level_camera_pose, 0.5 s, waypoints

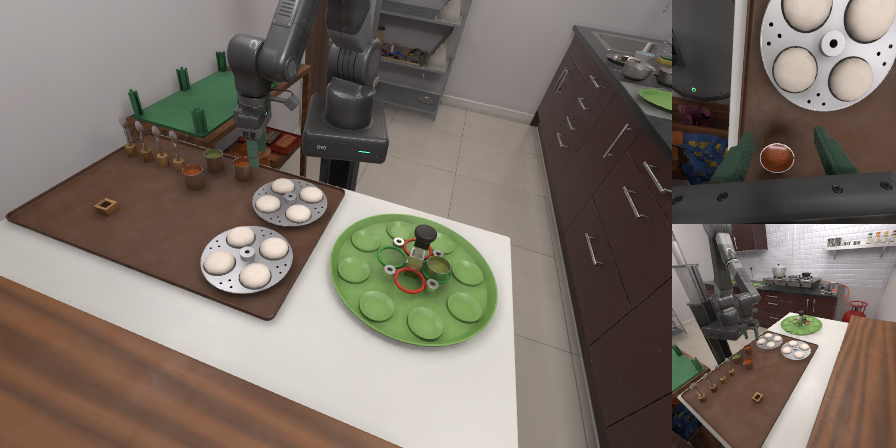R -146 461 737, 1 100 -1, -10 -1 -100, 64. Base. Camera 552, 7 67 74, 100 -10 0
R464615434501600499490499400064 B500500500

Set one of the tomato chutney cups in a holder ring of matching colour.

R452616439500600500493500400064
